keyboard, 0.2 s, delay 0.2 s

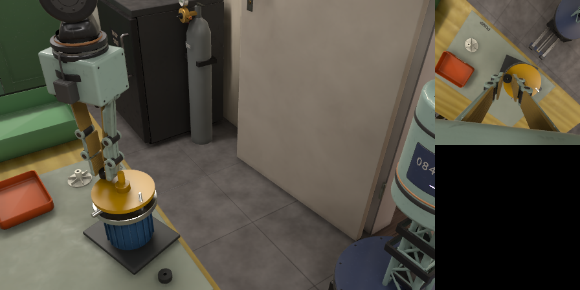R -228 488 638, 0 100 0, 91 0 -43, 25. Camera 671, 0 57 82, 100 0 0

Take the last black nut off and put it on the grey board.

> q17 x9
